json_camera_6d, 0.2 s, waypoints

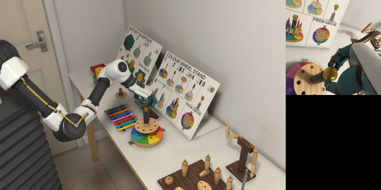R 11 48 1307, 5 83 56, 99 1 -10, 25, tips 15 27 124, 24 68 125, 7 67 124, -10 42 56, -22 42 51. Base. Camera 1746, -5 -83 -55
{"arm": {"position": [0.011, 0.048, 1.307], "rotation": [0.088, -0.562, 0.822, 0.995, 0.008, -0.101], "gripper": 0.025, "thumb": [0.015, 0.027, 0.124], "index": [0.024, 0.068, 0.125], "middle": [0.007, 0.067, 0.124], "ring": [-0.010, 0.042, 0.056], "little": [-0.022, 0.042, 0.051]}, "base": [0.000, 0.000, 0.000]}

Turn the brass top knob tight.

{"arm": {"position": [0.011, 0.046, 1.310], "rotation": [0.510, -0.490, 0.706, 0.859, 0.250, -0.447], "gripper": 0.011, "thumb": [0.018, 0.041, 0.120], "index": [0.023, 0.062, 0.124], "middle": [0.006, 0.062, 0.123], "ring": [-0.010, 0.041, 0.056], "little": [-0.021, 0.041, 0.051]}, "base": [0.000, 0.001, 0.000]}
